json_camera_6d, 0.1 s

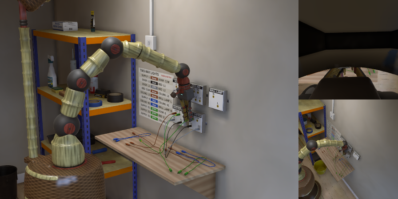R 221 103 2229, 16 93 34, 59 19 -79, 10. Base. Camera 854, 0 -97 -24
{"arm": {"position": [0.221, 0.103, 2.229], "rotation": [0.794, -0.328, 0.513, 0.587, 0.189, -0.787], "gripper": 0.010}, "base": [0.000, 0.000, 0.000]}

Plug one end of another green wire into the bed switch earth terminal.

{"arm": {"position": [0.227, 0.102, 2.233], "rotation": [0.794, -0.334, 0.509, 0.585, 0.187, -0.789], "gripper": 0.005}, "base": [0.000, 0.000, 0.000]}
